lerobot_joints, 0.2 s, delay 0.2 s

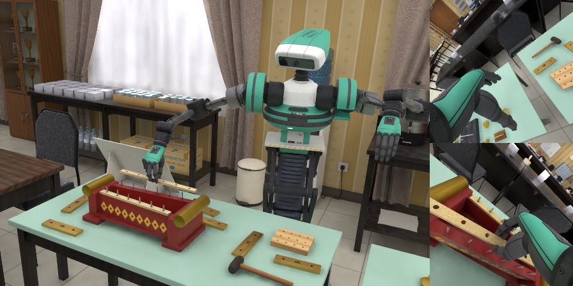R joints -21 67 23 93 65 -52 7, 438 -560 209, 1 1 -100, 98 -20 1, 19, tips 16 27 125, 25 61 126, 6 61 125, -10 43 56, -22 42 51. L joints 43 82 -22 123 80 -74 24, 437 300 414, -1 0 -100, -97 24 1, 96, tips 15 12 123, 21 -106 124, 4 -106 125, -13 -107 122, -28 -104 102. Torso joints 324. Base. Camera 1902 -36 867, -94 -18 -30, -20 98 4
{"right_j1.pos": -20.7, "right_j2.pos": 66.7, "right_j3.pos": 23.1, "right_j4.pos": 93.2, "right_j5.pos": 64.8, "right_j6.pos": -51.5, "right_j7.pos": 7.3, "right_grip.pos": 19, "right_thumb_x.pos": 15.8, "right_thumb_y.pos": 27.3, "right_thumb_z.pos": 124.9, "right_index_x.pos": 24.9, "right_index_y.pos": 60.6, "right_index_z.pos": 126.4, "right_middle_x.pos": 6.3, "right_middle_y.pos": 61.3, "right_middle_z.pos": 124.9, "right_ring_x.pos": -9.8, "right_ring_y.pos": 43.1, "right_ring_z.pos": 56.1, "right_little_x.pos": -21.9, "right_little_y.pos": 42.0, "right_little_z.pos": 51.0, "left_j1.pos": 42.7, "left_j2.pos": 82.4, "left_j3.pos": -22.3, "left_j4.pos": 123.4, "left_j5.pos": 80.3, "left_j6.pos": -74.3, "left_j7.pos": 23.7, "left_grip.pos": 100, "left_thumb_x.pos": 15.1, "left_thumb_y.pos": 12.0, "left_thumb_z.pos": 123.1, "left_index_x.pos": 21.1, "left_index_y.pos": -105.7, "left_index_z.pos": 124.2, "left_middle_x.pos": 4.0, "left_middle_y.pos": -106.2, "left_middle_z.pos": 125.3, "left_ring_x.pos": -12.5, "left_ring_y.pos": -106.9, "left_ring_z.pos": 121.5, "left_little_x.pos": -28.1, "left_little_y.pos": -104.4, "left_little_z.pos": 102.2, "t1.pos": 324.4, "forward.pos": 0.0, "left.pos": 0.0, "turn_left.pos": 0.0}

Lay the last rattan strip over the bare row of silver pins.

{"right_j1.pos": -18.7, "right_j2.pos": 66.1, "right_j3.pos": 21.6, "right_j4.pos": 85.2, "right_j5.pos": 69.5, "right_j6.pos": -49.2, "right_j7.pos": -1.8, "right_grip.pos": 4, "right_thumb_x.pos": 18.8, "right_thumb_y.pos": 47.6, "right_thumb_z.pos": 118.8, "right_index_x.pos": 22.2, "right_index_y.pos": 47.9, "right_index_z.pos": 122.2, "right_middle_x.pos": 5.8, "right_middle_y.pos": 53.7, "right_middle_z.pos": 121.4, "right_ring_x.pos": -10.1, "right_ring_y.pos": 42.5, "right_ring_z.pos": 55.9, "right_little_x.pos": -21.5, "right_little_y.pos": 42.0, "right_little_z.pos": 50.9, "left_j1.pos": 42.7, "left_j2.pos": 82.5, "left_j3.pos": -22.3, "left_j4.pos": 123.5, "left_j5.pos": 80.3, "left_j6.pos": -74.3, "left_j7.pos": 23.7, "left_grip.pos": 100, "left_thumb_x.pos": 15.1, "left_thumb_y.pos": 12.0, "left_thumb_z.pos": 123.1, "left_index_x.pos": 21.1, "left_index_y.pos": -105.7, "left_index_z.pos": 124.2, "left_middle_x.pos": 4.0, "left_middle_y.pos": -106.2, "left_middle_z.pos": 125.3, "left_ring_x.pos": -12.5, "left_ring_y.pos": -106.9, "left_ring_z.pos": 121.5, "left_little_x.pos": -28.1, "left_little_y.pos": -104.4, "left_little_z.pos": 102.2, "t1.pos": 324.4, "forward.pos": 0.1, "left.pos": 0.1, "turn_left.pos": 0.0}
